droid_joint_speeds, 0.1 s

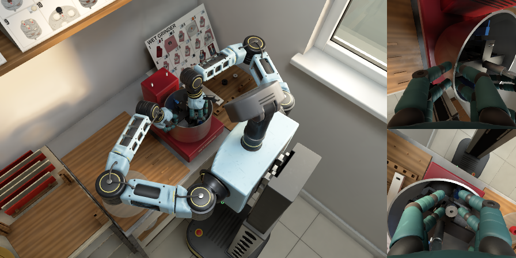R joints 95 41 -87 120 105 -100 -34, 344 -118 225, -18 -7 -98, -42 91 1, 23, tips 19 -19 131, 19 20 131, -19 20 131, -19 -20 131. L joints 92 36 -90 109 -78 65 -25, 421 -10 212, -4 -46 -89, -8 -88 46, 0, tips 19 8 131, 19 -6 130, -19 -6 130, -19 7 130. Torso joints 751. Base. Camera -91 482 1311, 32 -41 -85, -78 -63 1

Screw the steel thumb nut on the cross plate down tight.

[0.09, 0.01, -0.09, -0.06, 0.10, 0.10, 0.32, 0.85, 0.000, 0.000, 0.000, 0.000, 0.000, 0.000, 0.000, 0.020, 0.001, 0.000, -0.011, 0.000, 0.00, 0.00, 0.00, 0.00, 0.00, 0.00, 0.00, 1.00, 0.000, 0.000, 0.000, 0.000, 0.000, 0.000, 0.000, 0.000, 0.000, 0.000, 0.000, 0.000, -0.002, 0.000, 0.000, 0.00]
